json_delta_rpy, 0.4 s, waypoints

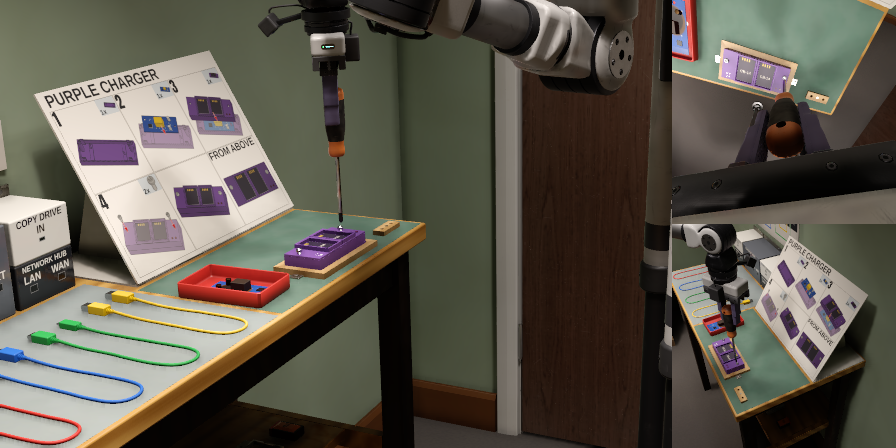R 596 -66 204, -1 -2 -100, 20 -98 1, 32. Camera 292 1515 518, 18 -94 -29, -98 -18 -5

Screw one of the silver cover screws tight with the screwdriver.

{"arm": {"position": {"x": -3.2, "y": 3.2, "z": -1.0}, "rotation": {"roll": 0.2, "pitch": 0.1, "yaw": 48.3}, "grip": 0.20}}
